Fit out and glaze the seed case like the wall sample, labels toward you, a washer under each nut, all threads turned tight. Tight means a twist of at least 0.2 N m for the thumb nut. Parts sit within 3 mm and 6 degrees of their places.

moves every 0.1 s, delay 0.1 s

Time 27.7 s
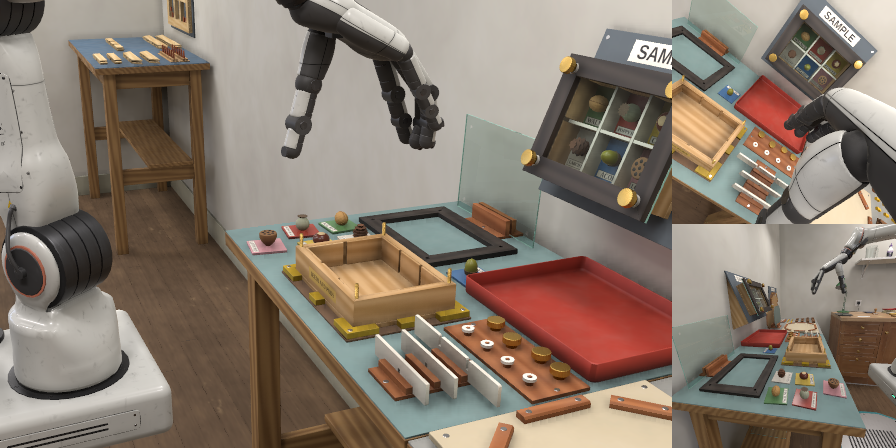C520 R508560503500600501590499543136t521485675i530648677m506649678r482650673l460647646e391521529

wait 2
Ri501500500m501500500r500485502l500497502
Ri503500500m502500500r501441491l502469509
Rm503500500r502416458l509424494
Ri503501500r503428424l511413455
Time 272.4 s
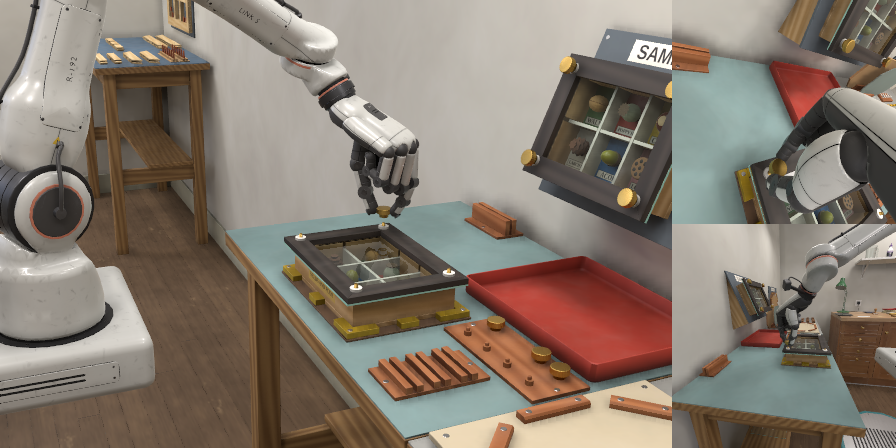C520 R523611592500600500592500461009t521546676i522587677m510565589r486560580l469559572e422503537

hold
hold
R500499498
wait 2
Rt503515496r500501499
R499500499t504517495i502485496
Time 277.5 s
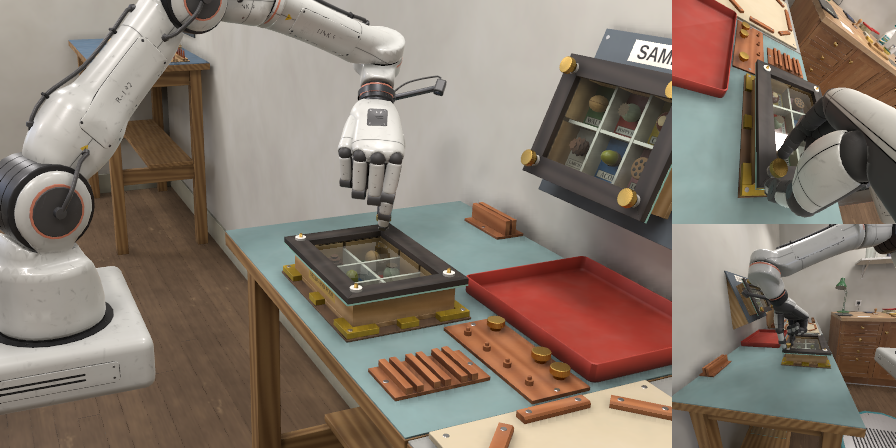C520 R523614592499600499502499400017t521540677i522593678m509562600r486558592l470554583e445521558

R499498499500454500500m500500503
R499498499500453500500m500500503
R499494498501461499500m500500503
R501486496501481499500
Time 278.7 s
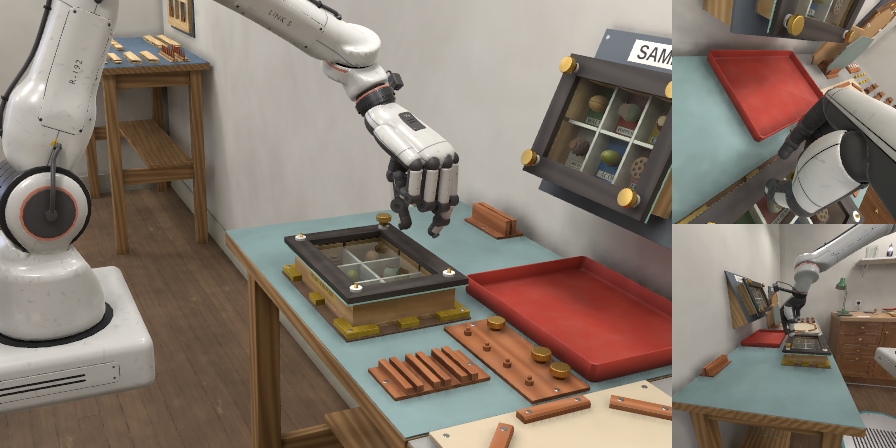C520 R538610566499600499579500439017t521539677i521594678m509562605r486557594l470555584e428504534

R526499453500500499500
R526499454
R527499453i501500500m499500501
R527499453500501499500
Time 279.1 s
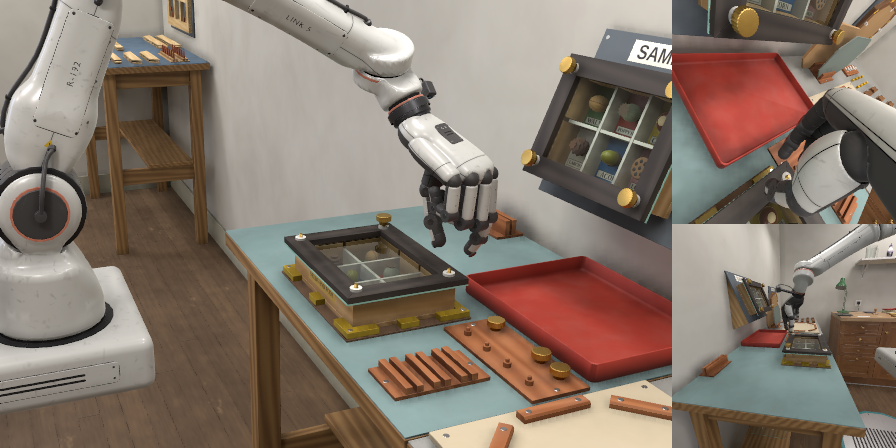C520 R550610546499600500579501439017t521539677i521594678m509562605r486557594l470555584e432504529

R523503458
R518511467500500498500
R512520478
R505526490
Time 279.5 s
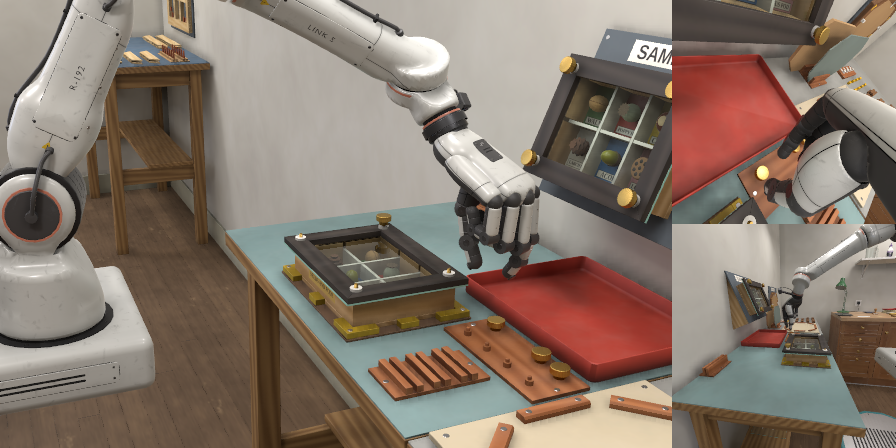C520 R560612528499600501579501439017t521539677i522594678m508562606r486557594l470555584e439507525

R500527497
R499522500
R499515500
R499506500
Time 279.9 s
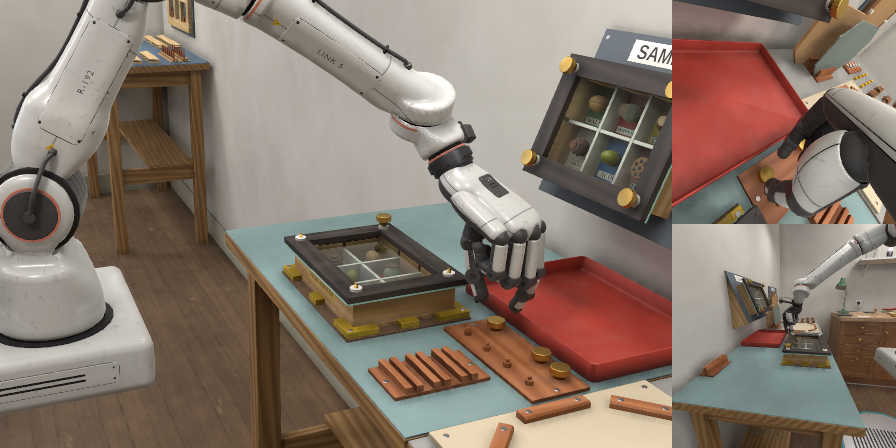C520 R562623525500600500579500439017t521539677i522594678m508562606r486557594l470555584e444509525

Rm499500500
hold
hold
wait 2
R499499501i501500500m499500500
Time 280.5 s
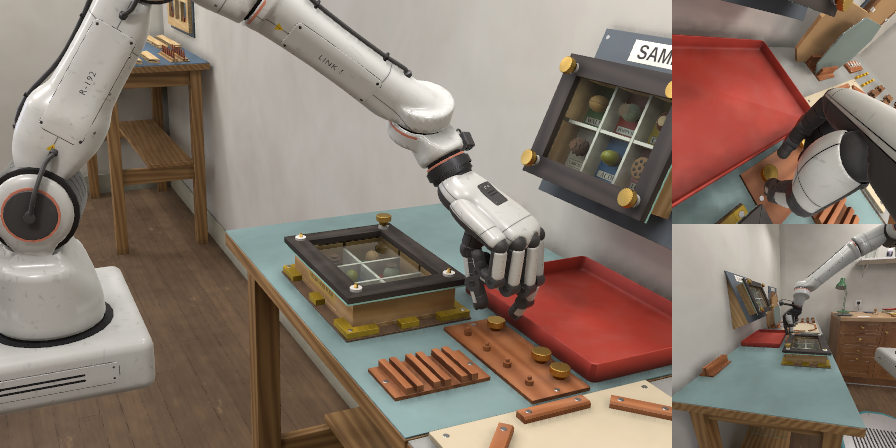C520 R562625525501600500579500439017t521539677i522594678m508562606r486557594l470555584e444509526

hold
Rm499500500
hold
Ri501500500
R499500499m499500500
R499505499
R498511500501500500500i499500500
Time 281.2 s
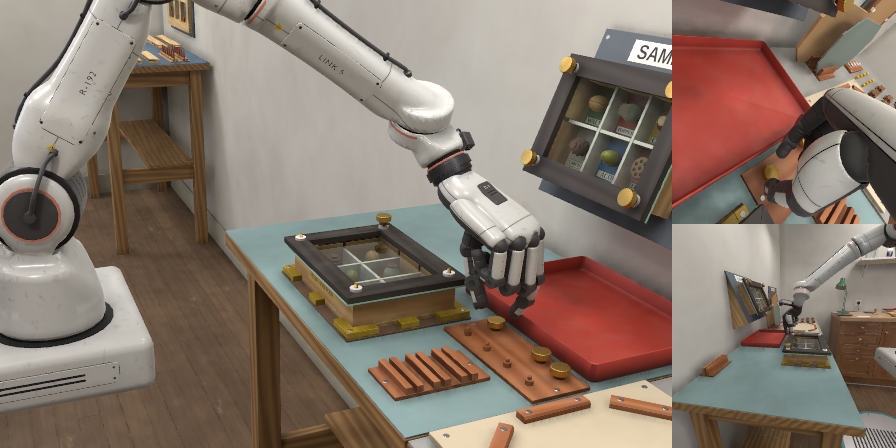C520 R562625526501600500579500439017t521539677i525593678m507562606r486557594l470555584e444509526

R498513500i499500500
R499511500
Rm499500500
R499501500i501500500
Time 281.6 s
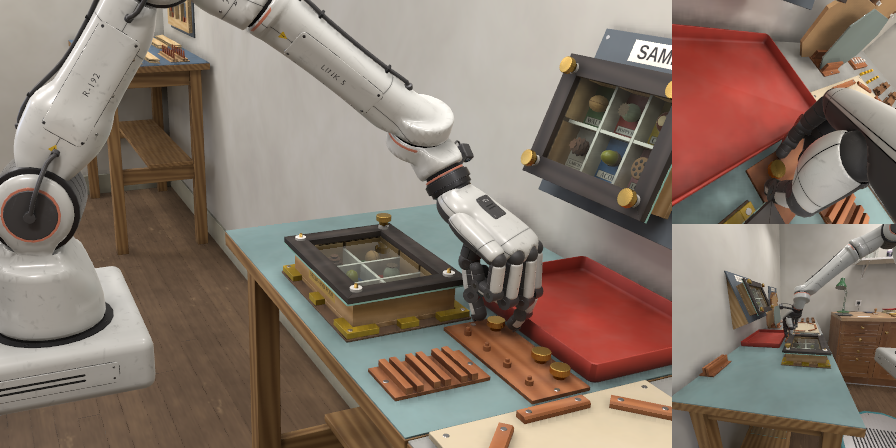C520 R562630526500600501579500439017t521539677i525593678m506562606r486557594l470555584e446511526

hold
Rm499500500
Ri499501500m498496499
Ri498501500m499498502
Ri497501500
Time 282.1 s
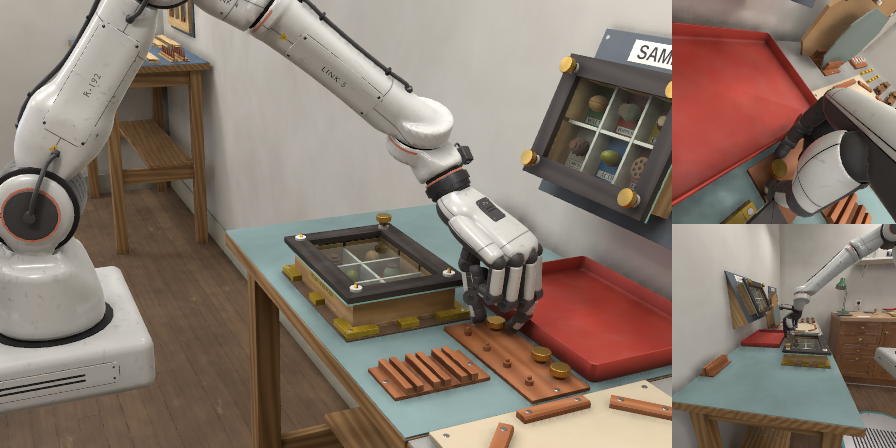C520 R562631526501600501579500439017t521539677i526593678m505561606r486557594l470555584e447511526

Rm500500503
Rm500499503
Ri498500500
Ri498500500m501499503
Ri497500500m501500503
Rm501500503
Rm501500503
Rm501500503
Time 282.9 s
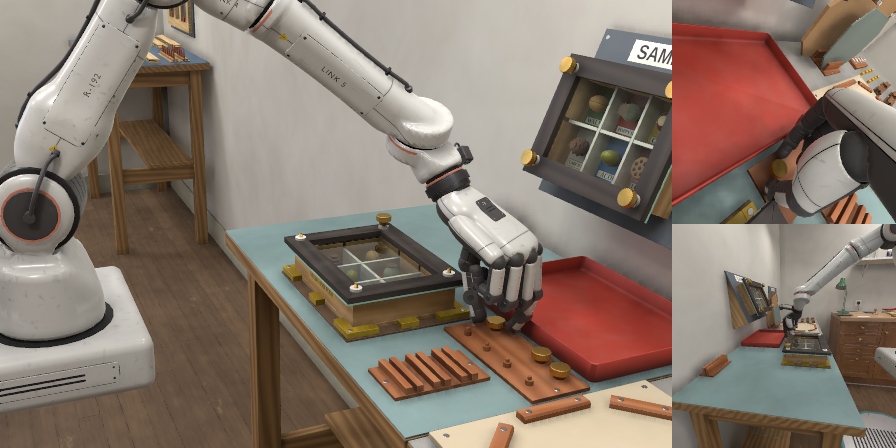C520 R562631526501600501579500439015t521539677i522594678m507556612r486557594l470555584e447511526

Rm501500503
Rm501500503
Rt500503500i499497500m501506493
Rt500506500i500494500m500506492
hold
Rt500505500i501493500
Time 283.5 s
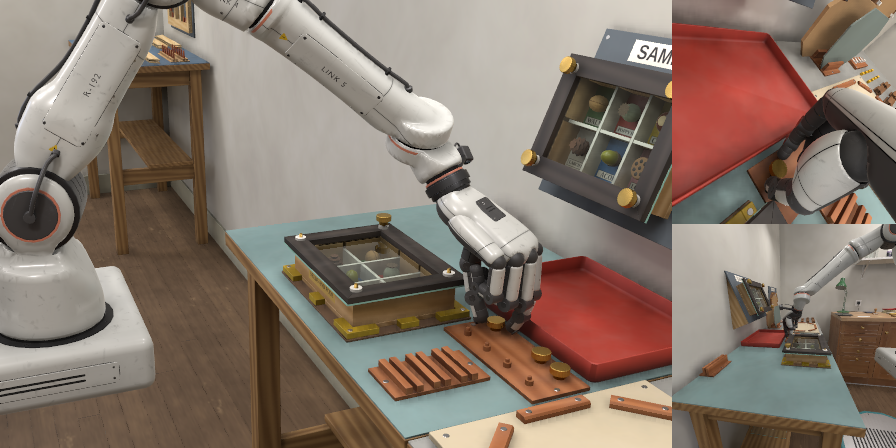C520 R562631526501600501579500439012t522543677i522592679m509561606r486557594l470555584e447511526

Rt500503499i501495499m499500499
Rt501508498i502490497m500500497r500500497l501501497
Rt501513496i502486495m500500495r500500496l501501496
Rt501515495i501486495m501500495r500500496
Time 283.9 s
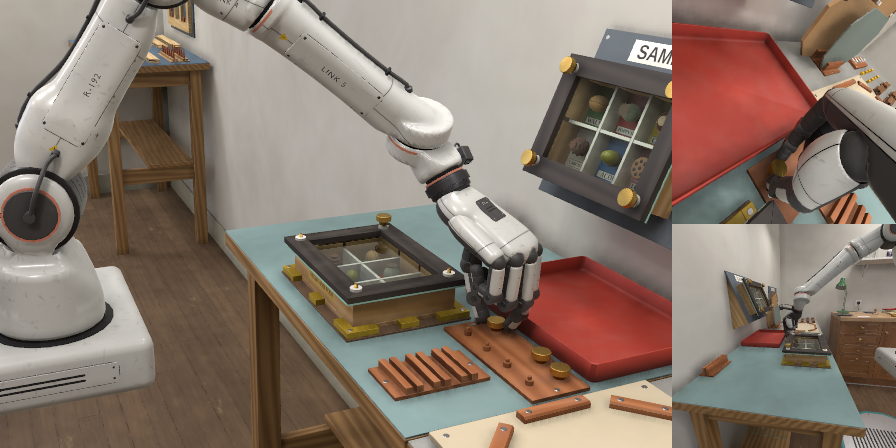C520 R562631526501600501579500439009t522545677i523588678m508562604r486557592l470556583e447511526

Rt501516495i501486496m501500495r500500496l501501496
Rt501513497i501489497m501500496r500500496
Rt501508498i501493498m500500496r500500496l501501497
Rt501507499i500494499m500500496r500501496l500501497
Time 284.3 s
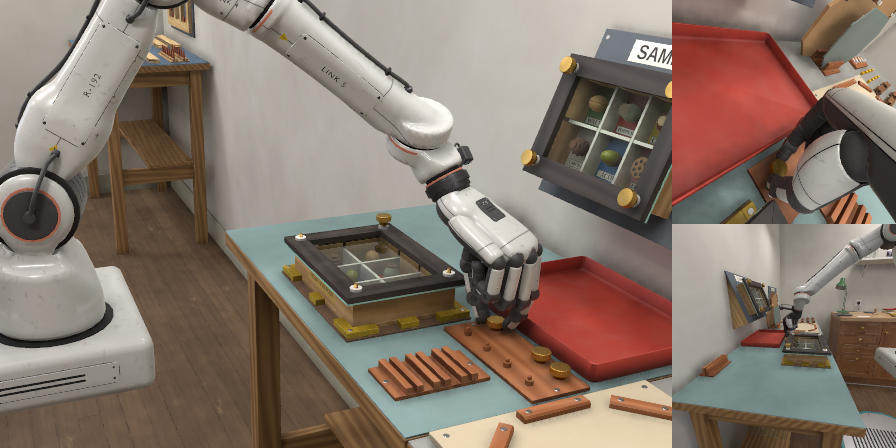C520 R562631526501600501579500439008t521545676i522587678m509562598r486557587l470557578e447511526

Rm500500496r500501496l500501497
Rm500500496r499501496l500501497
R499494499i501494498m500501496r499501497l500501497
R499487499
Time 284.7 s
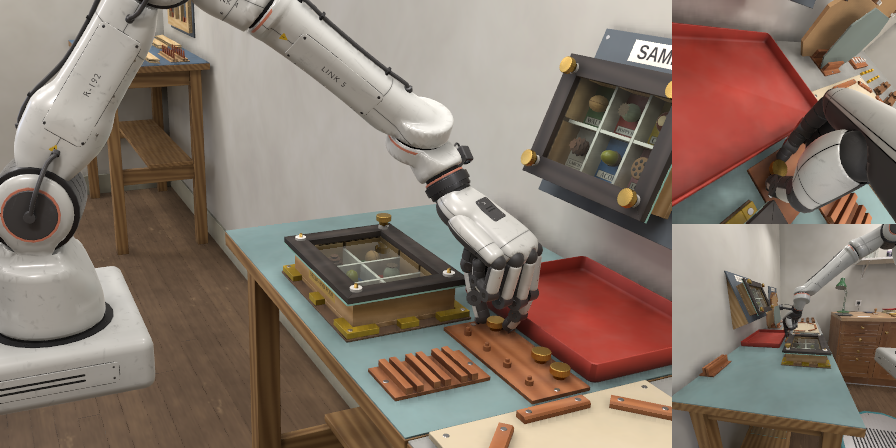C520 R562631526500600501579500439009t521545677i522588678m509562593r486558582l470558574e447511526

R499478500t501507498r500502499l500500499
R499470500
R496462502
R490459506t501508498i501493498
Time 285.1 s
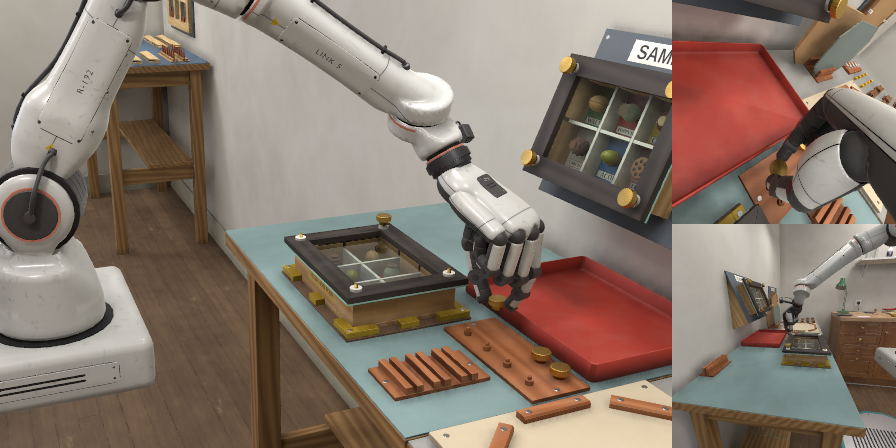C520 R562620526501600501579500439009t522545677i522588678m509563591r486560581l469559573e443509525

R478468515t501509498i501491498m500500499r499501499
R466482523500499501500t501511497i501489497
R460493527500498501500t501512497i502488497l500501499
R458498528t501513496i502487496m500501499r500501499
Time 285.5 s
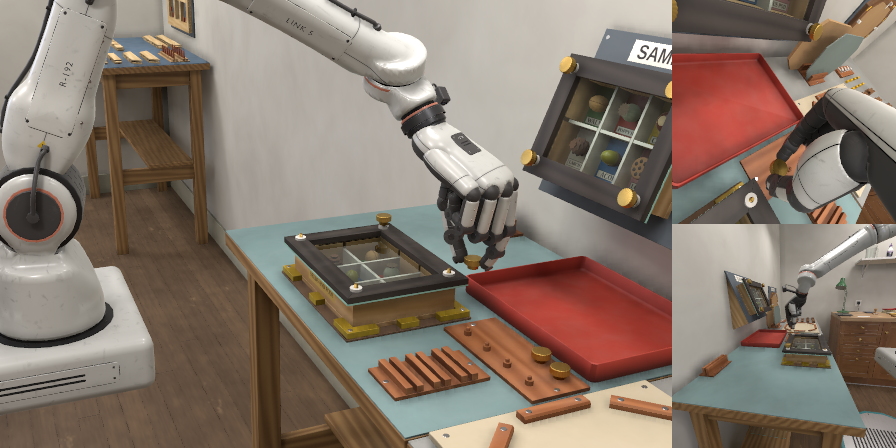C520 R551609533501600501580500440009t522546677i522588678m509563590r485561580l469559573e431504525

R457500528500499501500t501515496i502485496
R458500528500498501500
R457500528r500500499
R458500528500499502500
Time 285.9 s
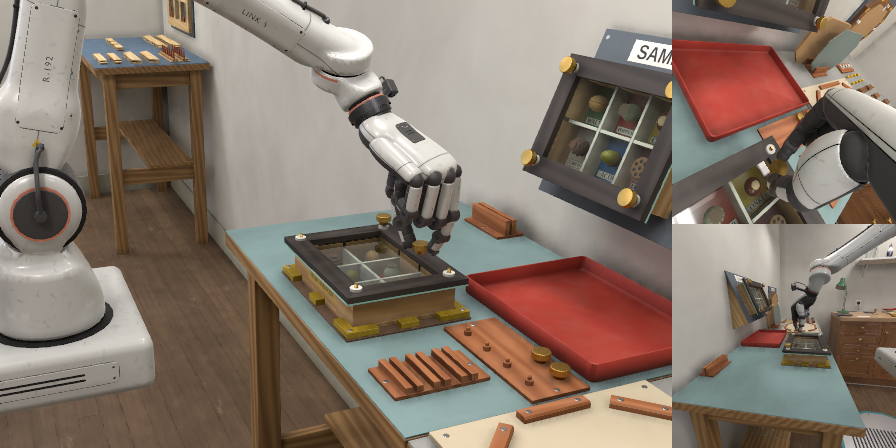C520 R533608546502600500581499442009t522546676i522588678m510564589r486561580l468560572e418500525

R458500528500498502500
R459501528
R458501528
R458500528500498502500
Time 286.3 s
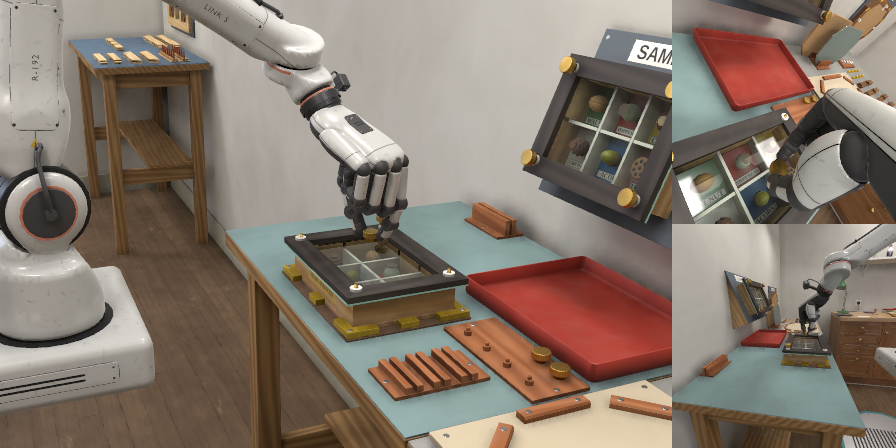C520 R514609559501600500582499443009t521546676i522588678m510564589r486561579l468560572e408499522

R458500528
R458500528501498501500
R462501525
R467501522500499502500
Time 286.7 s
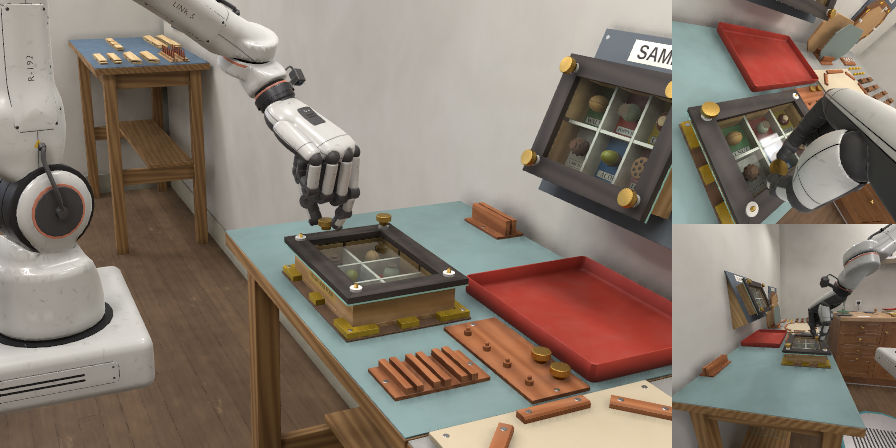C520 R497608571502600500583498445009t521546676i522588678m510564589r486561579l468560572e402498519

R478504515
R488508507501499502500
R495507502
Rt501512497i502487496
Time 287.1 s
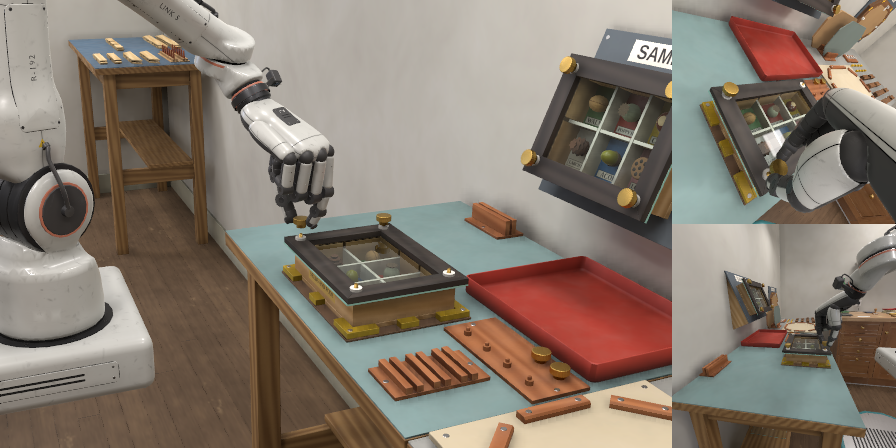C520 R488611577501600500584499446009t521546676i522588678m510564589r486561579l468560572e402498518

Rt501510497i502489496
Rt500506498i501493498m500500499
Rm499500500
Rl501499501
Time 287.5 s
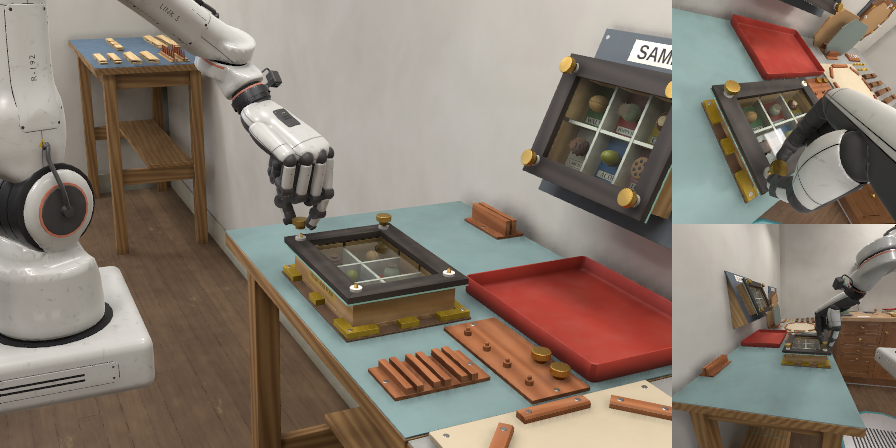C520 R488611577500600500584500446010t521545676i522588678m510564589r486561579l468560572e402498518

R500500499m500499501r500500501
R501500499
hold
hold
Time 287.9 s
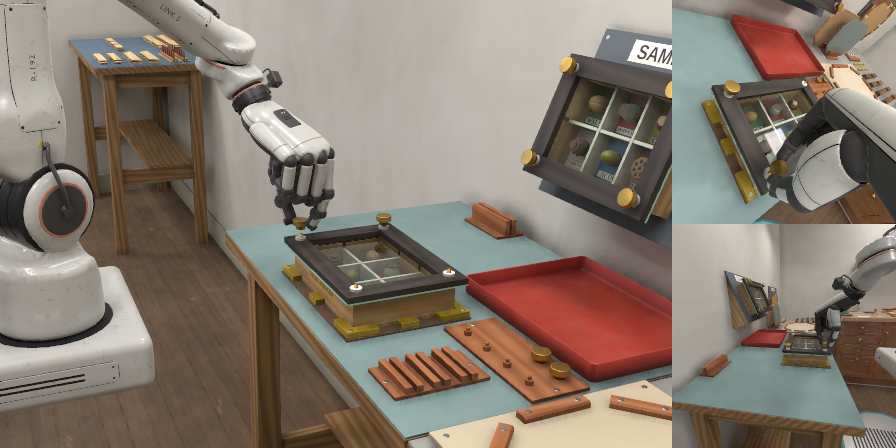C520 R488611577500600500584500446009t521546676i522588678m509563590r486561580l469559573e402498518

hold
R499502499500500499500t501508498i501492498
R499505499501500498500i501491498r500500499
R499505499t501509498m500501500
R500504500l500501500
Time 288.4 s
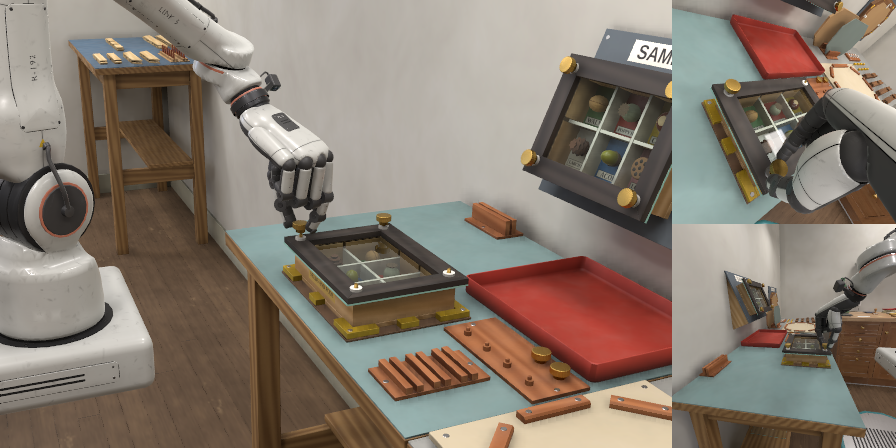C520 R488613577502600501584499446009t521546676i522588678m509563590r486561580l469559573e402498519

R500504500
R500503499500501500500
R500501499500506500500
R500501499500514500500t501510497i502488496l501500500
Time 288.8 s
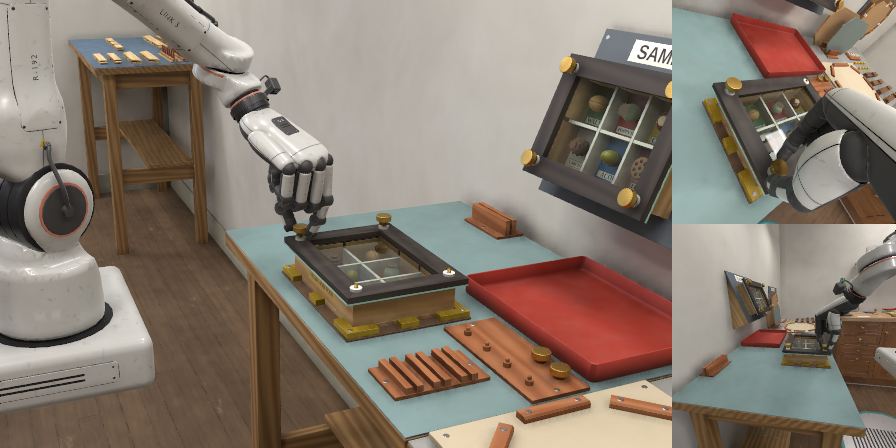C520 R488614577502600501583499444009t521546676i522588678m509564589r486561580l468560573e403498519

R500501499501530500500t501512497i502487496
R500501499501545500500t502515496i503485495
R500501500501552501500t502517495i502484495
R500501500501553502500t503519494i503482494m500500499
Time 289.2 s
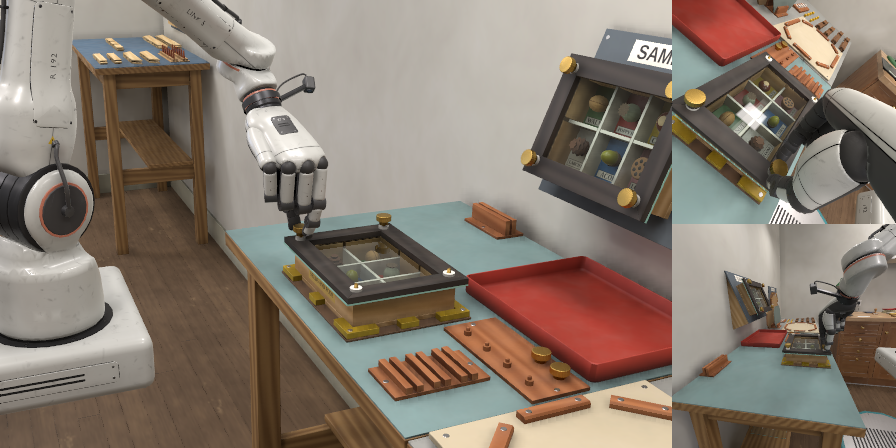C520 R488614577503600502545500411009t520546676i522587678m509564589r486561580l469560572e411499530

R500501500501553502500t503519494i502481494
R500501500501553502500i503481494
R500501499501553501500
R499501499501552501500
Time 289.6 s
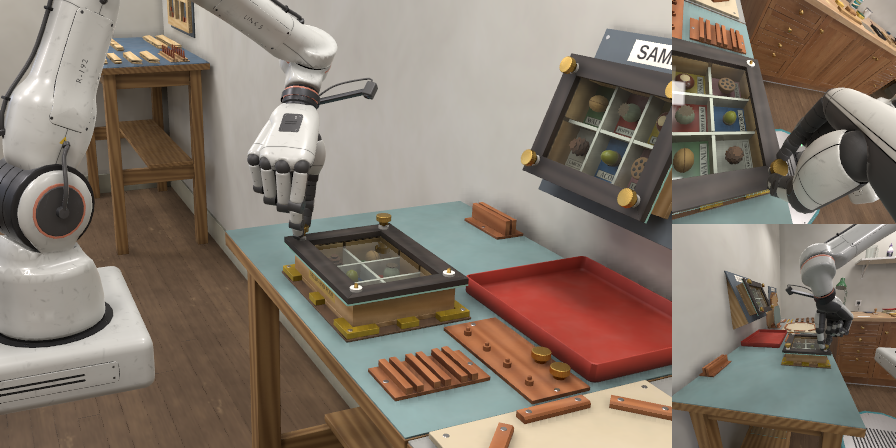C520 R489614577503600501465502406008t520547676i522588678m510564589r486561580l469560572e426505543

R499501499502552502500
R500501499502553502500
R500501499502553501500
R499501499503550500500
